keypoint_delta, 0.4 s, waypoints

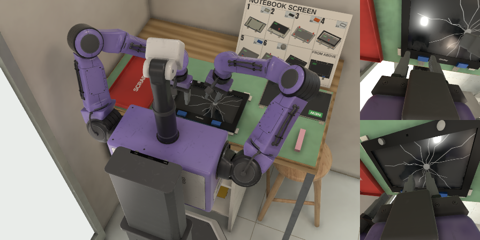R 60 1162 1040, -24 97 10, 88 26 -39, 30. L -65 1146 1025, -1 100 1, 92 1 -39, 50. Base. Camera 1228, -5 78 62, 100 6 0

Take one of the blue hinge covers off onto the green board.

R494540504486490508484497509 L502541470499499498500499500 B500500500
